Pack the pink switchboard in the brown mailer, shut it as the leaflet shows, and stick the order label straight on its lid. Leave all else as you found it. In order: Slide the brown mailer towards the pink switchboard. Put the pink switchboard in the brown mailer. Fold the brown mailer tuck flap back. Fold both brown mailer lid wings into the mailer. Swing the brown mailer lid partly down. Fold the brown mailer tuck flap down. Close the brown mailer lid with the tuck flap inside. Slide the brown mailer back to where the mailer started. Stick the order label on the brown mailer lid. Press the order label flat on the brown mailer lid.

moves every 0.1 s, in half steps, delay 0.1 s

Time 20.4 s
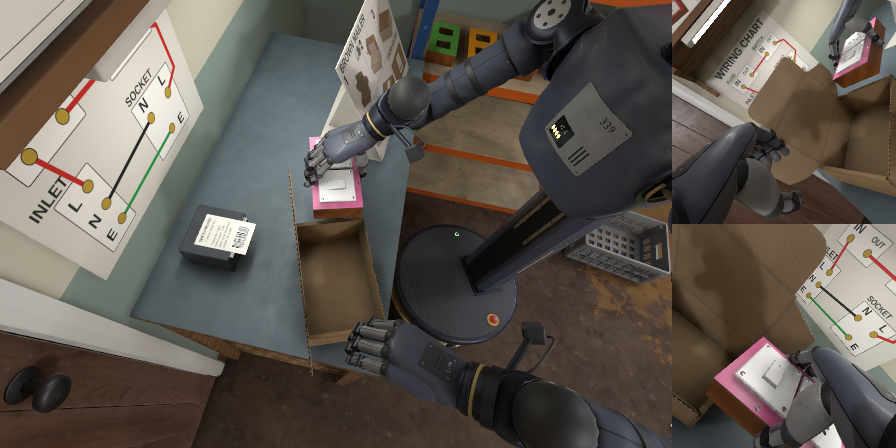C562 R512646351489599497404489473096t521493624i520613621m501604627r484601623l471605602e565655416 L525626264456590503573538444048t515485624i521421626m504421625r487421622l473419609e633622227

R516500397500496500500e450446464 L482462502513468512500
R516498395498496500500e452442458 L482462502515468512500
R516498395498494500500e457438453 L480464502515468514500
R515500401e470448444 L480464502513468514500
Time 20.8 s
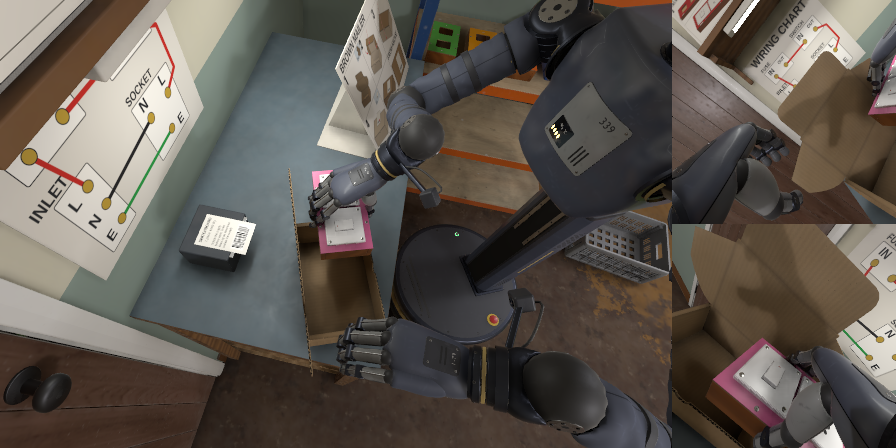C562 R516646329489599497405489470096t520493624i521613621m502604627r484601623l471605602e555644408 L520618264447585500580550468048t515485624i521421626m504421625r487421622l473419609e631623227

R513504407e489468434 L482462502513466512500
R514506415498498500500e504482432 L482462502515466512500
R513506425e505480442 L482464502515468514500
R507502457e500484468 L480464502513468514500
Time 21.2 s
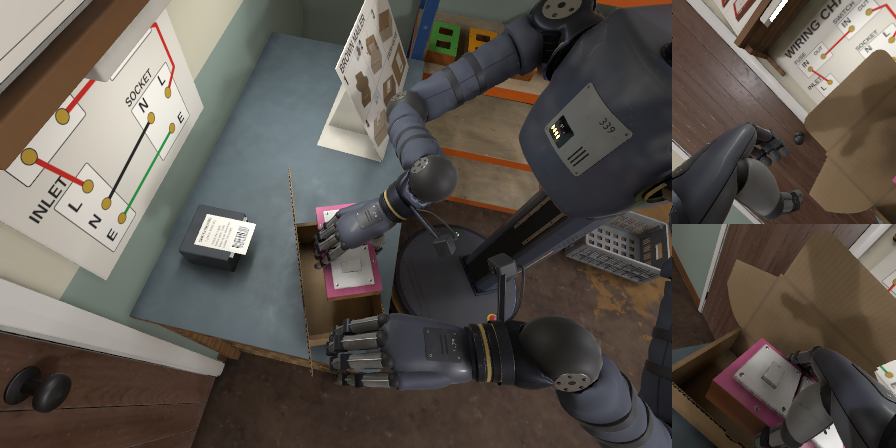C562 R519648309490599496406489468096t520493624i521613621m502604627r484601623l471605602e552636394 L516610264440580495580560494048t515485624i521421626m504421625r487421622l473419609e624629231

R504500486e499494490 L481464504511470511500
L487478505507480507500
L496492504
hold
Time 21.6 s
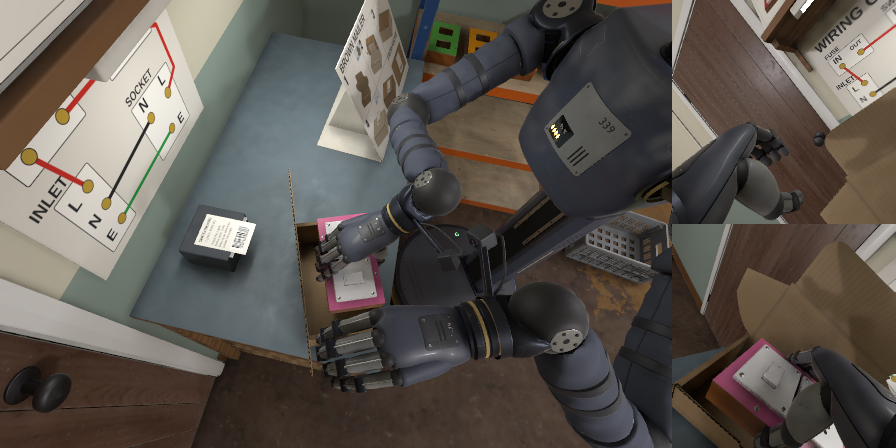C562 R519649305490599496406489468096t520493624i521613621m502604627r484601623l471605602e552634390 L512604264436576490575565512048t515485624i521421626m504421625r487421622l473419609e615633237

R502496498
hold
hold
L502500504
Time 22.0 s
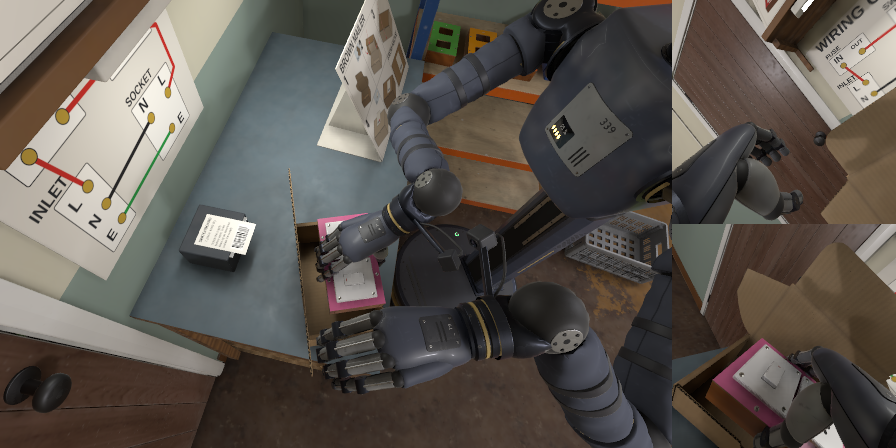C562 R519649305490599496406489468096t520493624i521613621m502604627r484601623l471605602e552634390 L512604264436576490575565512048t515485624i521421626m504421625r487421622l473419609e615633237

R500498502
hold
hold
hold
R490520501490500499500
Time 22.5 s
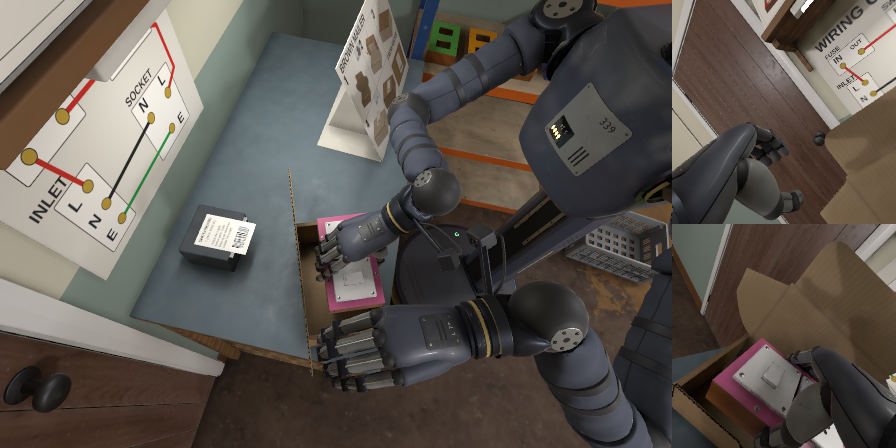C562 R519649305490599496406489468096t520493624i521613621m502604627r484601623l471605602e552634390 L512604264436576490575565512048t515485624i521421626m504421625r487421622l473419609e615633237

R478544499480498498500
R482556500484498498500
R490556499
R496556500498500502500
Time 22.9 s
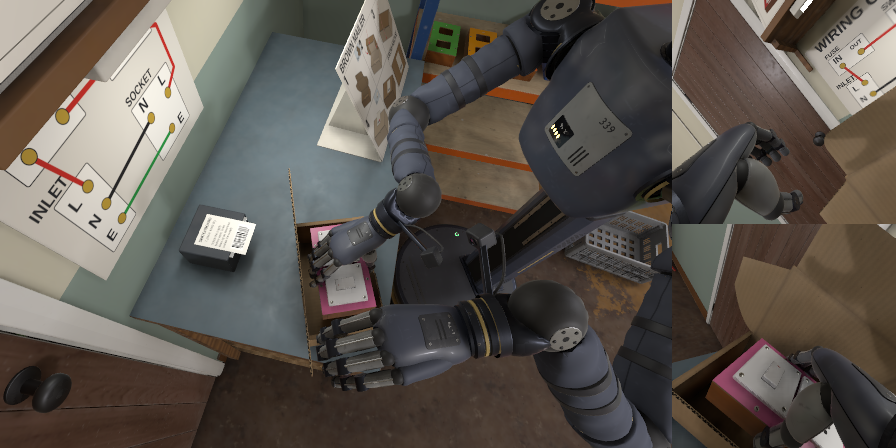C562 R516658305491599486406487468096t520493624i521613621m502604627r484601623l471605602e554640395 L512604264436576490575565512048t515485624i521421626m504421625r487421622l473419609e615633237

R500556500
R502552500e511516511
R502544500
R500534502 L500500502
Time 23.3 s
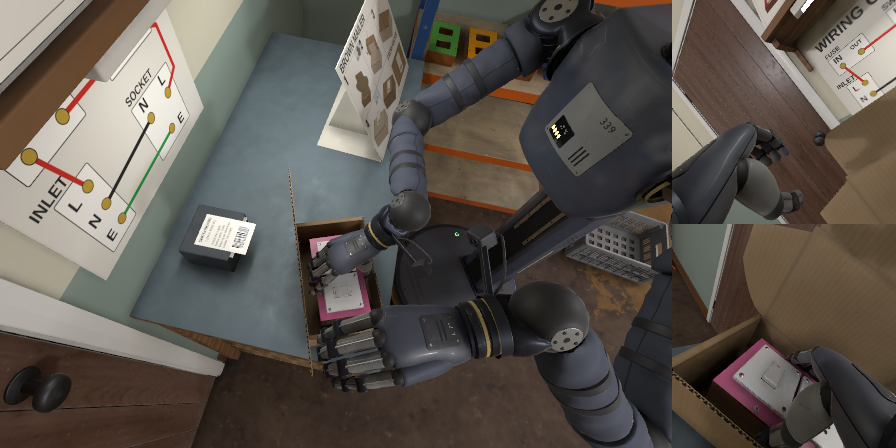C562 R516670304490598486406486468096t520493624i521612621m502604627r484601623l471605602e557645397 L512604264436576490575565512048t515485624i521421626m504421625r487421622l473419609e615633237

R500522502
R502508500
hold
hold
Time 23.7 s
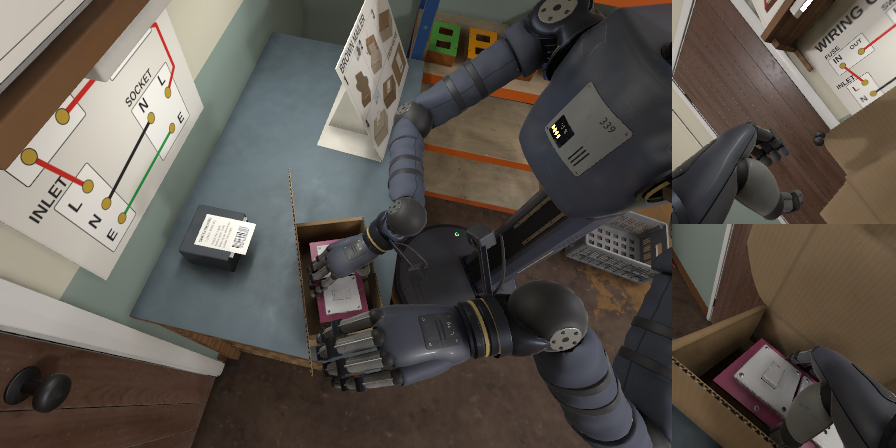C562 R515675305490598486406486468096t520493624i521612621m502604627r484601623l471605602e559646398 L512604264436576490575565512048t515485624i521421626m504421625r487421622l473419609e615633237

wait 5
Rt499495499i502502499m500512498r499508499l500501499
Rt499493499i503505498m500516496r499509498
R502498500t499492498i504506497m500516495r499511497
Rt499497499i503506497m499506498r499507498
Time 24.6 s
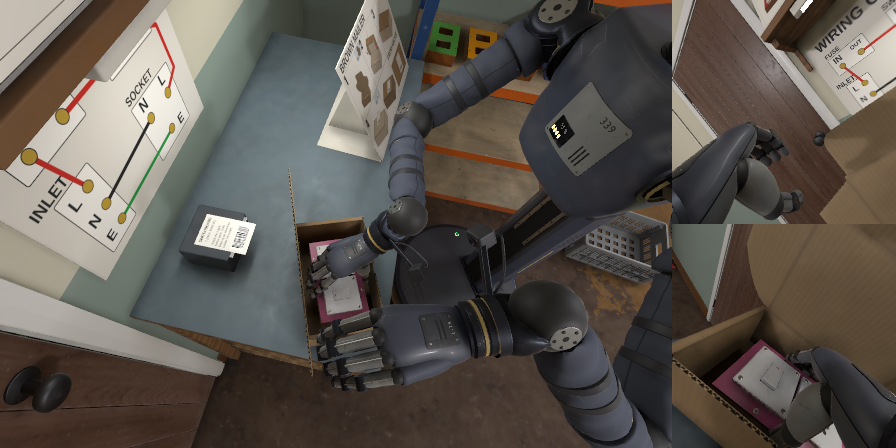C562 R516674304490598485406486468096t519487623i523614621m502616625r483608621l471603603e559646398 L512604264436576490575565512048t515485624i521421626m504421625r487421622l473419609e615633237

R500504500t500504501i499500500m500497502r500501500
Rt500505501i498497502m500495503r500497501
Ri498496502m501496501r501497501
Ri499498501r501498501
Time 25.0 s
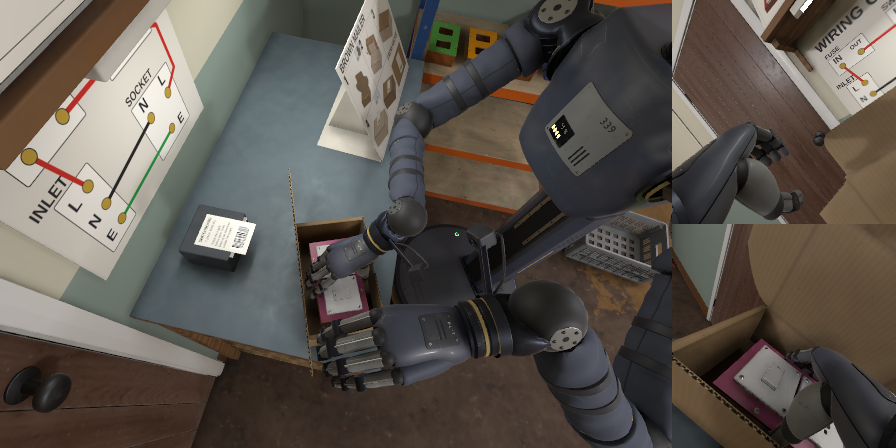C562 R516675304490598486406486468096t519490623i523614621m502616626r483611621l472602603e559646398 L512604264436576490575565512048t515485624i521421626m504421625r487421622l473419609e615633237

R500500500i499499500
Ri498498500
Rt500501500
Rt500502500i499498501
R500496500t500503500i500494503
